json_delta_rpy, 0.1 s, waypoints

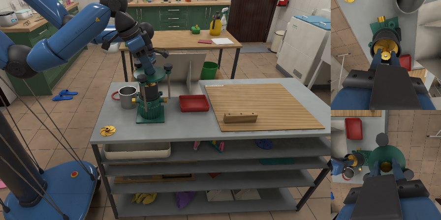R 671 -72 387, 38 10 -92, 24 -97 -1, 36. L 642 160 221, 0 0 -100, 36 93 0, 26. Base. Camera 729 -718 682, -1 80 -59, 100 0 -1

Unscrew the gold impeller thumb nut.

{"right": {"position": {"x": -0.7, "y": 0.4, "z": 2.0}, "rotation": {"roll": 0.0, "pitch": -0.1, "yaw": 0.0}, "grip": 0.00}, "left": {"position": {"x": -0.8, "y": 0.2, "z": 0.0}, "rotation": {"roll": 0.0, "pitch": 0.0, "yaw": -0.2}, "grip": 0.40}, "base": {"forward": 0.1, "left": -0.1, "turn_left": 0.0}}
